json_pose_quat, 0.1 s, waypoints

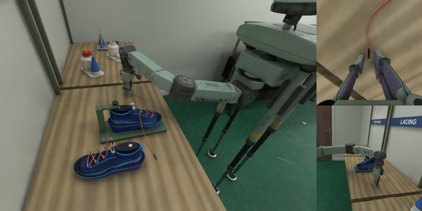R 694 -412 21, 0 -1 -100, 77 64 0, 24. Base. Camera 960 341 577, -43 -64 -64, -87 48 10
{"arm": {"position": [0.694, -0.412, 0.021], "rotation": [0.002, 0.427, 0.904, -0.003], "gripper": 0.024}, "base": [0.000, 0.000, 0.000]}

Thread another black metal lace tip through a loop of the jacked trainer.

{"arm": {"position": [0.685, -0.401, 0.037], "rotation": [0.005, 0.425, 0.905, -0.004]}}
